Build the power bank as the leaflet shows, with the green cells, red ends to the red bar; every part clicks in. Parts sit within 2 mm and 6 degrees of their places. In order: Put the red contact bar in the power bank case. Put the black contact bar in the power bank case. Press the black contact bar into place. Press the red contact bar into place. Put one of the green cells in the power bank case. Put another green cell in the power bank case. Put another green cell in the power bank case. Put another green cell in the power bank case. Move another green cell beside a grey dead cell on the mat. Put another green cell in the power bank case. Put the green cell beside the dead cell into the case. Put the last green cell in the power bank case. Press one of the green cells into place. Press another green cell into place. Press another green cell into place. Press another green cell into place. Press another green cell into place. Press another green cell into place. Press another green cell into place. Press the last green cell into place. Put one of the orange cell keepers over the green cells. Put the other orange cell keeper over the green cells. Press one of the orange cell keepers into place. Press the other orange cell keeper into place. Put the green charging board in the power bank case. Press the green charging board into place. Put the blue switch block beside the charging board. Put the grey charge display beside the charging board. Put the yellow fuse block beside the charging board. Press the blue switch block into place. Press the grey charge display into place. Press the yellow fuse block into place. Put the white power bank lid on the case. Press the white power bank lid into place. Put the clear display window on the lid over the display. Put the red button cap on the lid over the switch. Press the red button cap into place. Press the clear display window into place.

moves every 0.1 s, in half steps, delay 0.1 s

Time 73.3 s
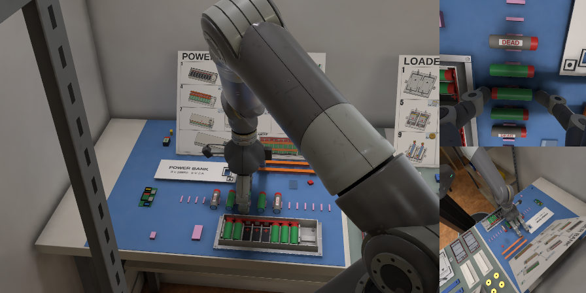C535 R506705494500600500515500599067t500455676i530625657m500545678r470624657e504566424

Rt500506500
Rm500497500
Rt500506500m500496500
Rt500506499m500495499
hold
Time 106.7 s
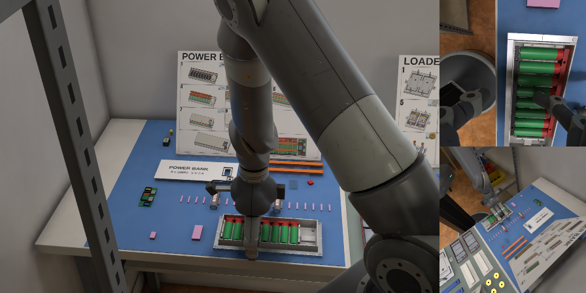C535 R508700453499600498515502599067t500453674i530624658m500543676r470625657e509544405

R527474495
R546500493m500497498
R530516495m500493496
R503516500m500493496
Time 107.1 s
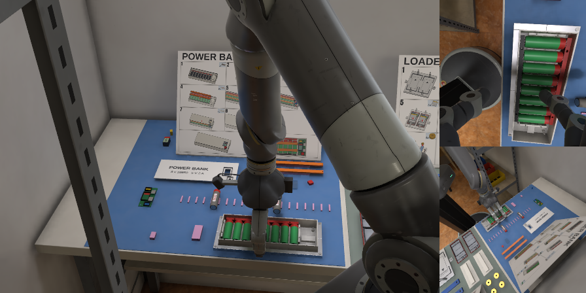C535 R515697451499600494515506599075t500453674i530624658m500551680r470625657e513543407

R493518501
R497522500
R500528497
R499534496
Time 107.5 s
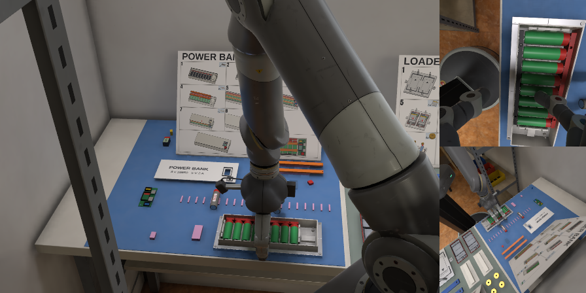C535 R514700452499600495515505599068t500453674i530623658m500543675r470625657e512544409

R499534493m500504503
R499532490m500505505
R499530490m500507506
Rm500508508
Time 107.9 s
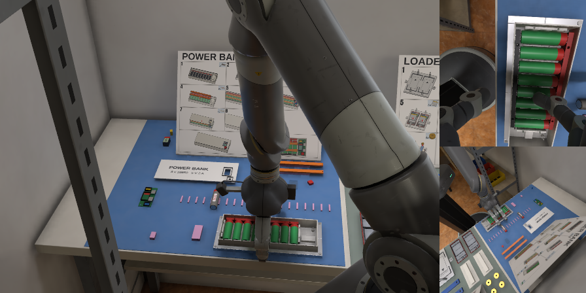C535 R514701453499600498515502599066t500453674i530623658m500541672r470625657e512544409

Rm500509508
Rm500510509
R499524490m500511509
R499492490m500513509
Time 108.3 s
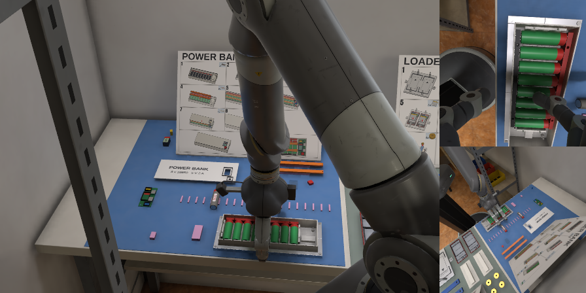C535 R514701453499600499515501599065t500453674i530623658m500541673r470625657e512544408

R504462492m500513507
R526474497m500510503
R545500494m500497497
R530518495m500493496
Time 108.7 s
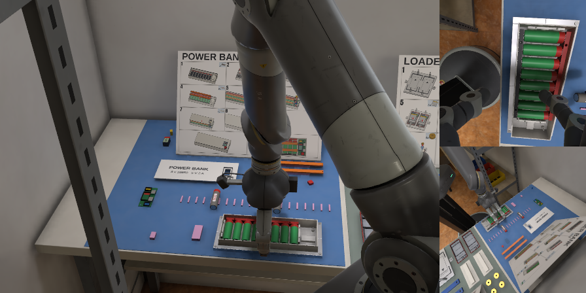C535 R518696451499600494515506599078t500453674i530623658m500554682r470625657e516541407

R503518500m500493496
R494518500
R496522498
R500528497m500499500
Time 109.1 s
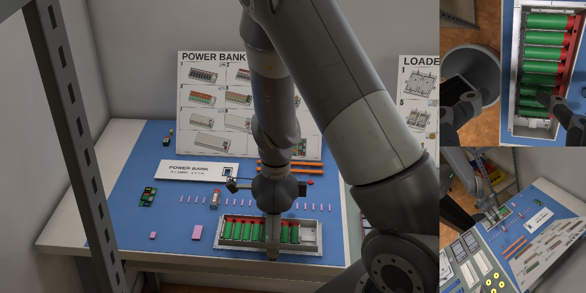C535 R519699451499600494515506599070t500453674i530623658m500546676r470625657e515543410

R499534496
R499534493
R499532490m500503505
R498530488m500505506
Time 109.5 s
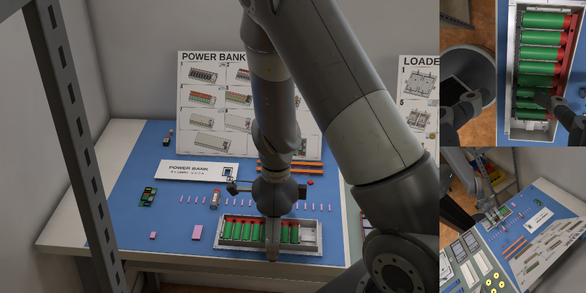C535 R520701452499600498515502599067t500453674i530623658m500542672r470625657e515543410

Rm500506507
Rm500506508
Rm500507508
R498524491m500508508
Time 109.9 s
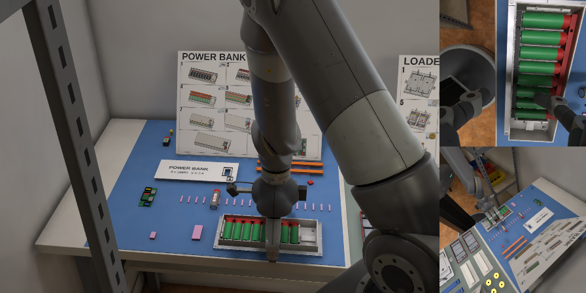C535 R520701452499600499515501599067t500453674i530623658m500543673r470625657e516543410

R498492491m500509508
R502462490e501484476
R526474494e511488491
R546500493m500497498
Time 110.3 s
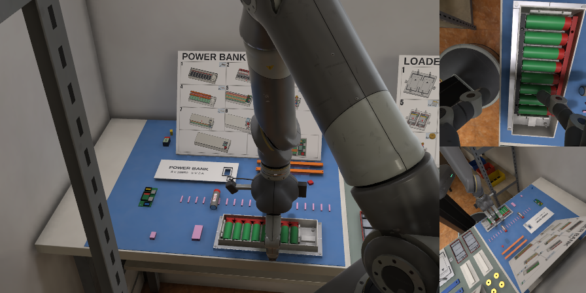C535 R520696450499600495515505599076t500453674i530624658m500551681r470625657e517540406

R530516498m500494496
R503516500
R493518498
R497524500
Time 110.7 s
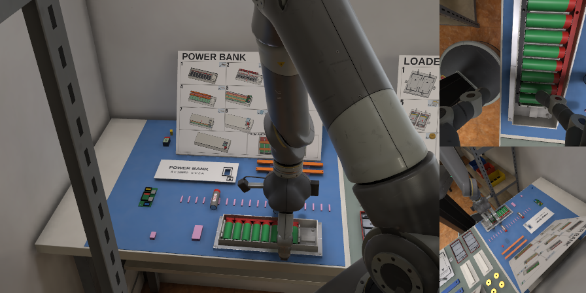C535 R525699450499600493515507599070t500453674i530623658m500546677r470625657e518542410

R500528500
R499534496
R499532493m500505503
R499532490m500506505
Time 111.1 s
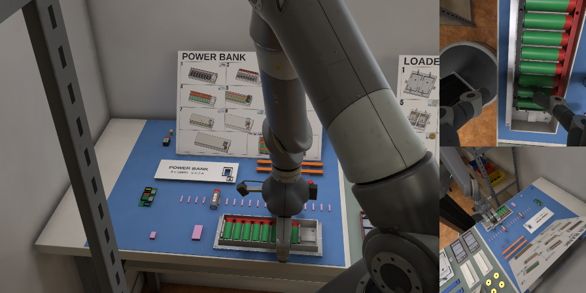C535 R525701451499600497515503599065t500453674i530623658m500541672r470625657e518543411

Rm500508506
R499528490m500509508
Rm500510509
Rm500511509
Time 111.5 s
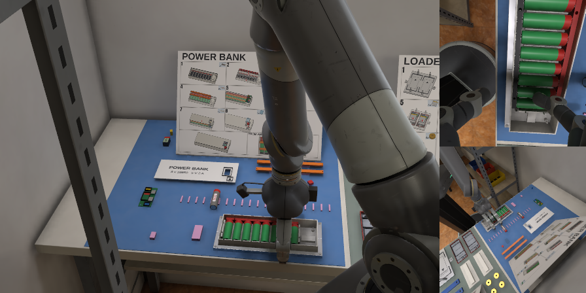C535 R525701451499600499515501599065t500453674i530623658m500541672r470625657e518542411

R499524490m500513509
R498492491m500514508
R504462492m500515508
R527474498
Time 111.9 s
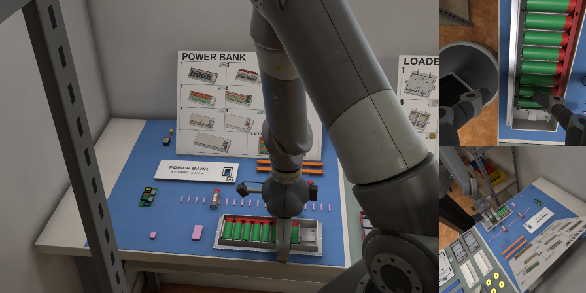C535 R525698450499600497515503599074t500453674i530623658m500550680r470625657e519540407

R545500494m500496497
R530516495m500491495
R503516500m500491495
R494518500
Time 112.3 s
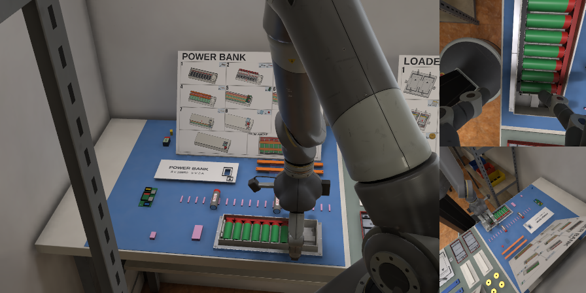C535 R531698449499600493515507599072t500453674i530623658m500548678r470625657e522541411

R497522500
R500526500
R499532496m500502502
R499532493
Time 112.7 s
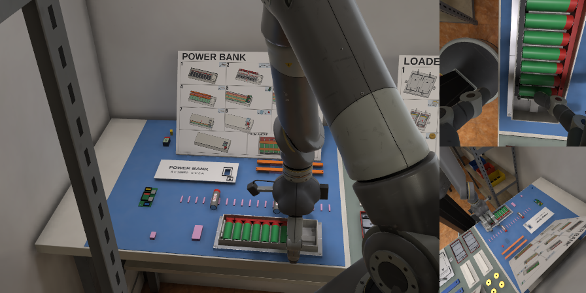C535 R530700450499600496515504599067t500453674i530623658m500542673r470625657e522542413

R498530491m500505506
R498530491m500507507
Rm500508508
Rm500509508
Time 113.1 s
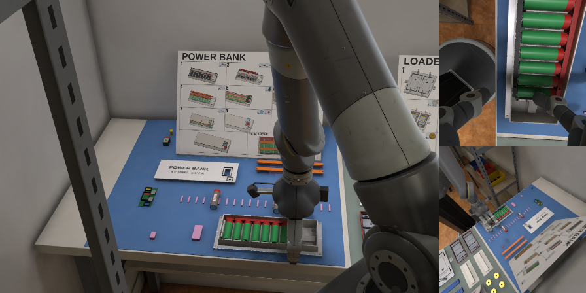C535 R530701450499600499515502599065t500453674i530623658m500541672r470625657e522542413

Rm500511509
R499524490m500512509
R499496490m500514509
R498468491m500514507
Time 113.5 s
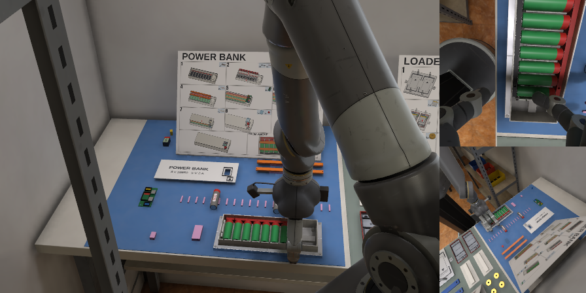C535 R530700450499600498515502599066t500453674i530623658m500542676r470625657e522540410

R500468500m500512503
R500478500m500499498
R500492500m500493496
Rm500492496
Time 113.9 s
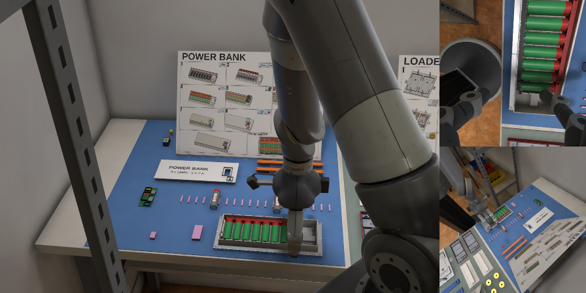C535 R530694449499600494515506599075t500453674i530623658m500550680r470625657e522538407

hold
hold
R502500521500486497500t500495502m500504501
R504502551500472497500t500487502m500513501
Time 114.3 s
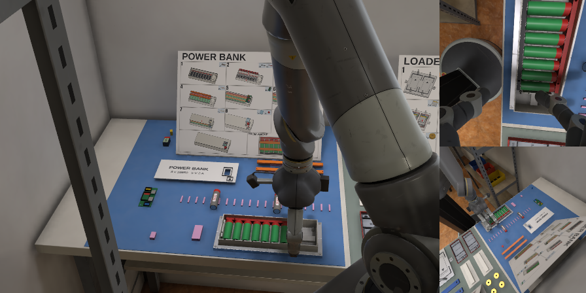C535 R530694449499600493514507599070t500453674i530623658m500546677r470625657e521539408

R506504581502458496500t500479501m500521500
R510506602504446492500t500477500m500525500
R510506612504440492500t500472500m500527500
R509506616505438493500t500472500m500524500
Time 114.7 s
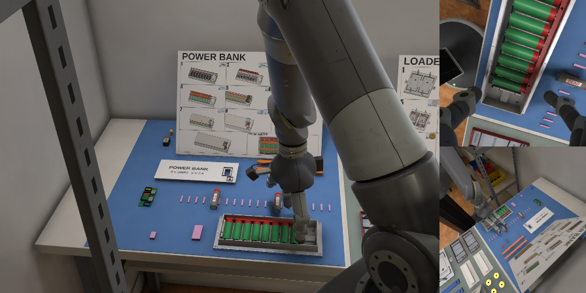C535 R532695469506600495478506597114t500432676i530623658m500569678r470625657e520546417

R511504616508438494500m500517500e505536543
R510504614509438495500t500490499e509536542
R510504614510438497500t500496499
R511506616510438497500
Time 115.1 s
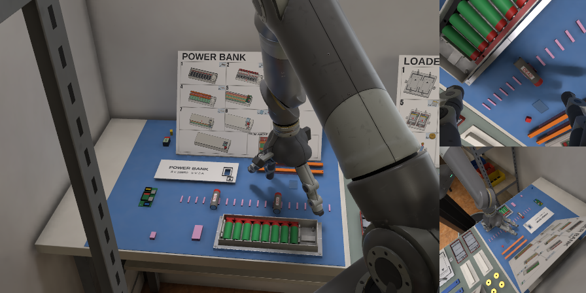C535 R534696495511599504435504576153t500409676i530623658m500591678r470625657e523555428

R514506616512438498500
R512504613512440498500
R511502603510444499500
R509504589510452502500
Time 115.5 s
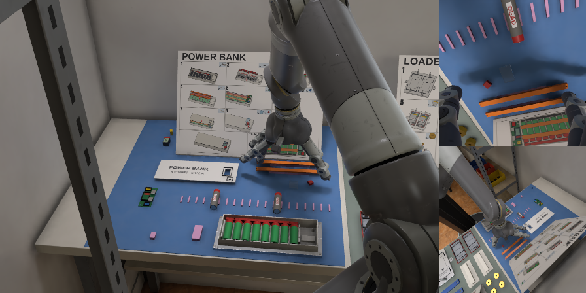C535 R537697523508598516406502533153t500407676i530623658m500591679r470625657e533564438

R507504564508466504500
R504504539507478502500
R500502518
R498502504501498502500
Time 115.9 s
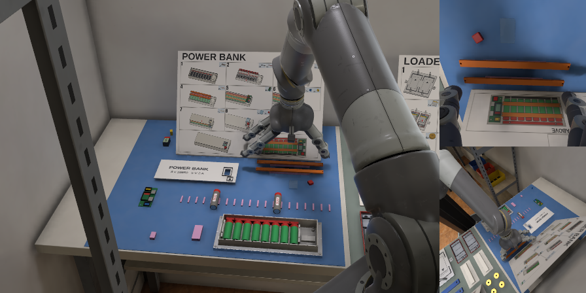C535 R538698533503598520401500515153t500407676i530623658m500591679r470625657e540568442

R500500500
hold
Rt500491496m500509496
Rt500488493m500515492
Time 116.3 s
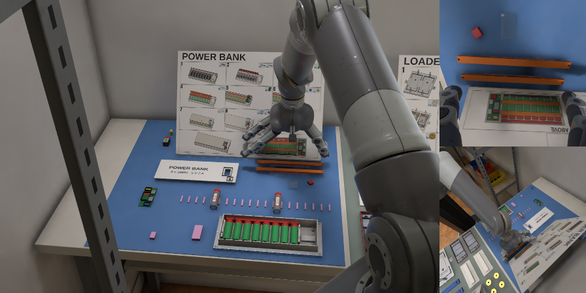C535 R538698533503598520401500515153t500407676i530623658m500591679r470625657e540568443

Rt500490494
hold
hold
hold
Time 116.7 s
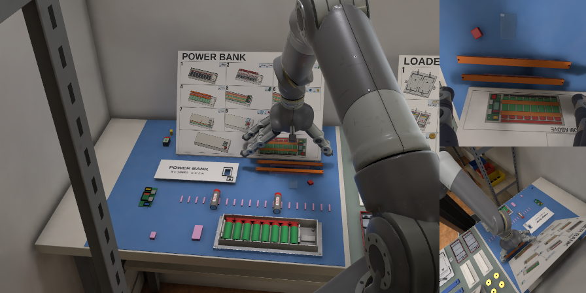C535 R538698533503598521401500515153t500396670i530623658m500605671r470625657e540568443

hold
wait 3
R499512496
R499524490
R498530488
